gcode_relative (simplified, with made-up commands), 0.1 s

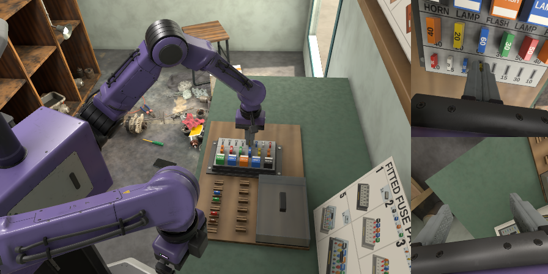R 489 2 293, 0 0 -100, 0 100 0, 94. L 386 566 70, 0 0 -100, -95 -32 0, 4. Base. Camera 701 -223 905, -39 61 -69, 88 47 -7

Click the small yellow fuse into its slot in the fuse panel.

T2 G91 G1 X0.8 Y-0.3 Z-2.5 A0.0 B0.0 C0.0 S0.1
